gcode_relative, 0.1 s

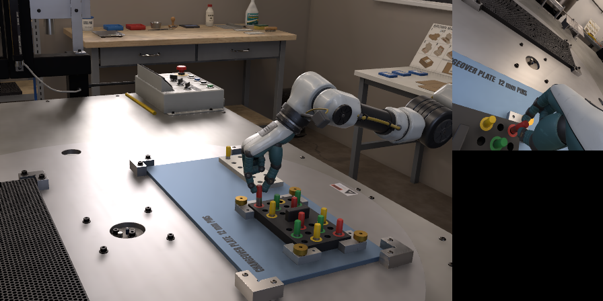R 635 -438 74, 0 0 -100, 86 -51 1, 0, tips 15 37 124, 17 59 125, 7 44 63, -10 42 56, -22 42 51. Base. Camera 1425 315 533, -64 -70 -33, -75 67 4

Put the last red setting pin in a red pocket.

G91 G1 X0.1 Y0.1 Z-2.2 A0.0 B0.0 C0.0 S0.5
